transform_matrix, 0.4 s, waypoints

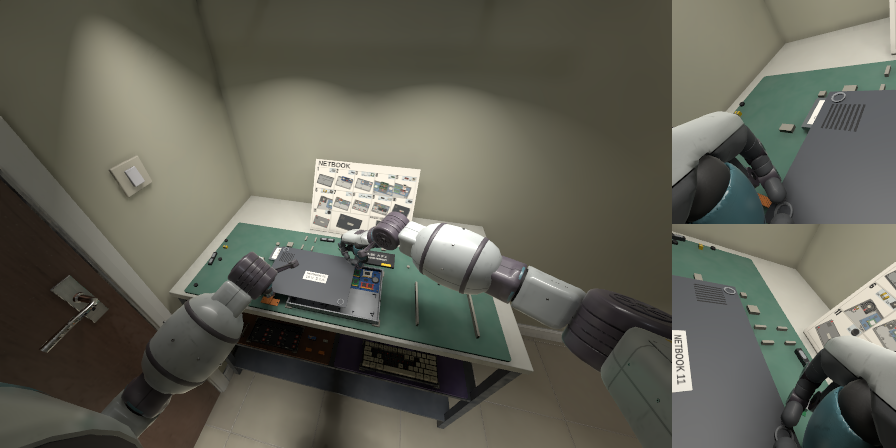R 699 93 52, -4 6 -100, 67 74 2, 3, tips 25 41 133, 28 74 135, 9 54 80. L 531 344 51, 6 -4 -100, -67 -74 -2, 3, tips 24 -41 133, 27 -74 135, 9 -55 80. Base. Head 13 41. Camera 130 20 722, 74 17 -65, 22 -98 0
right matrix: -0.741 0.670 -0.041 0.699 0.668 0.742 0.060 0.093 0.070 0.017 -0.997 0.052; gripper: 0.003; thumb: 0.025 0.041 0.133; index: 0.028 0.074 0.135; middle: 0.009 0.054 0.080
left matrix: 0.738 -0.672 0.063 0.531 -0.671 -0.740 -0.037 0.344 0.071 -0.015 -0.997 0.051; gripper: 0.003; thumb: 0.024 -0.041 0.133; index: 0.027 -0.074 0.135; middle: 0.009 -0.055 0.080
base: 0.000 0.000 0.000
head: 0.224 0.714

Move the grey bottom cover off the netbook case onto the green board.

right matrix: -0.742 0.669 -0.045 0.698 0.667 0.743 0.061 0.017 0.074 0.016 -0.997 0.063; gripper: 0.000; thumb: 0.025 0.050 0.129; index: 0.029 0.064 0.131; middle: 0.009 0.056 0.078
left matrix: 0.737 -0.673 0.061 0.530 -0.672 -0.740 -0.035 0.267 0.069 -0.016 -0.998 0.063; gripper: 0.000; thumb: 0.025 -0.046 0.131; index: 0.028 -0.069 0.133; middle: 0.009 -0.056 0.078
head: 0.223 0.714
